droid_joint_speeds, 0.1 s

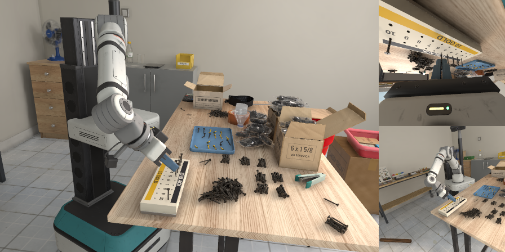R joints 45 49 73 41 79 -125, 595 -326 68, 29 62 -73, -90 43 1, 2. Torso joints 339. Base. Camera 969 -876 412, -48 81 -33, 85 52 4

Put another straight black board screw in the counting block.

[0.00, 0.08, 0.01, 0.01, -0.06, -0.06, 1.00, 0.000, 0.000, 0.000, 0.00]
